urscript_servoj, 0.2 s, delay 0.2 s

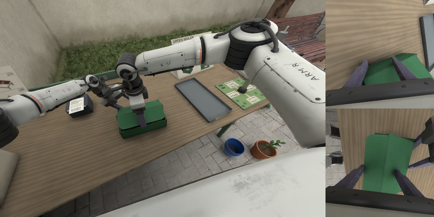R joints 98 10 -105 87 -86 75 -17, 476 -2 141, 9 0 -100, 100 3 9, 103. L joints 80 17 -104 47 -55 54 17, 622 51 54, 8 -52 -85, 0 -85 52, 80. Torso joints 380. Base. Camera 142 -21 565, 62 -17 -77, -26 -96 0
servoj([1.7145, 0.1805, -1.8392, 1.5107, -1.4955, 1.3165, -0.2900]) # right
rq_move(50) # right
servoj([1.3986, 0.2938, -1.8186, 0.8152, -0.9524, 0.9437, 0.2986]) # left
rq_move(95) # left
set_torso([0.380])
set_base([0.000, 0.000, 0.0000])

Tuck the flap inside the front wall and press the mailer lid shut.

servoj([1.6502, 0.1223, -1.8385, 1.2873, -1.4388, 1.3397, -0.4519]) # right
rq_move(81) # right
servoj([1.4041, 0.3032, -1.8182, 0.8461, -0.9486, 0.9553, 0.2994]) # left
rq_move(94) # left
set_torso([0.378])
set_base([0.000, 0.000, 0.0002])
